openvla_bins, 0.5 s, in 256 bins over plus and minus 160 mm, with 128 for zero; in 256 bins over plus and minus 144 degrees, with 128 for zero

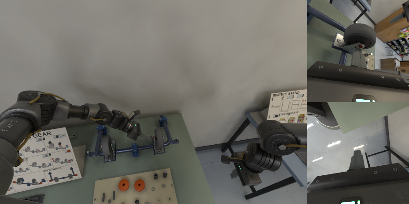R 344 314 596, 0 69 73, -2 -73 68, 0. L -20 195 748, 80 53 27, 13 28 -95, 0. Base. Camera 817, 0 -69 -73

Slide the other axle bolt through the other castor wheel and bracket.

128 128 128 128 128 128 0 123 129 96 102 109 121 60 128 128 128
